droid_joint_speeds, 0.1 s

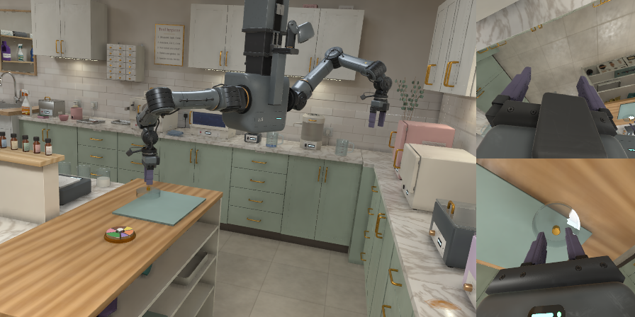R joints 111 88 94 118 68 -11 -3, -214 -476 965, 0 0 -100, -93 36 0, 38. L joints -7 134 5 107 -70 40 120, 400 472 1279, 0 0 -100, 0 -100 0, 94. Torso joints 608. Base. Camera 1268 -1430 1506, -67 70 -23, 71 70 8

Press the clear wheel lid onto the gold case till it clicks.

[0.05, 0.04, 0.05, -0.05, -0.09, -0.03, 0.03, 0.59, 0.00, 0.00, 0.00, 0.00, 0.00, 0.00, 0.00, 0.00, 0.000, 0.000, 0.000, 0.00]
